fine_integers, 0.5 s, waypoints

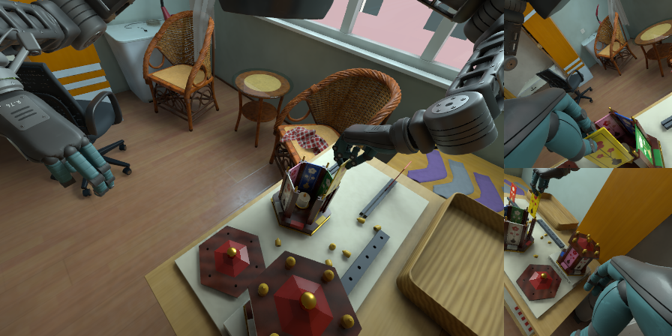R 571 -339 1146, 0 0 -100, 50 87 0, 63, tips 15 8 124, 23 86 125, 6 86 126, -10 40 66. L 447 168 1073, -5 -7 -100, 73 67 -9, 0, tips 15 -39 124, 24 -52 126, 6 -53 125, -10 -42 56. Base. Camera 820 -97 1438, -68 7 -73, 3 100 7
57125,-33880,114561,-8093,-30348,-15,6289,1519,800,12408,2337,8561,12546,598,8616,12552,-995,3985,6590,44661,16778,107280,-12527,-28544,1335,0,1473,-3939,12414,2423,-5165,12560,581,-5305,12486,-1035,-4245,5555,0,0,0

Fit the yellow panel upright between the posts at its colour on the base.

57144,-33889,114556,-8092,-30349,-17,6245,1446,816,12405,2334,8579,12546,594,8603,12552,-993,3985,6600,44573,16677,99789,-12404,-28607,1312,0,1705,-5583,11787,2153,-4244,12189,540,-4604,12151,-1032,-4200,5625,-8,-7,-2
